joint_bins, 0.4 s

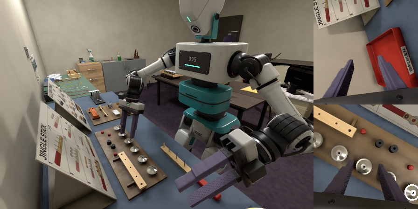R joints 60 29 -69 106 -127 90 48, 490 -79 845, 29 10 -95, 35 -94 0, 58. L joints -4 45 23 116 67 -58 74, 538 385 973, 84 -30 -46, -43 16 -89, 58. Torso joints 347. Base. Camera 716 539 1283, -50 -76 -40, -83 56 -1

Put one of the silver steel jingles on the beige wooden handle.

127 128 128 128 127 127 128 115 125 126 116 131 95 155 94 115 128 128 128 128
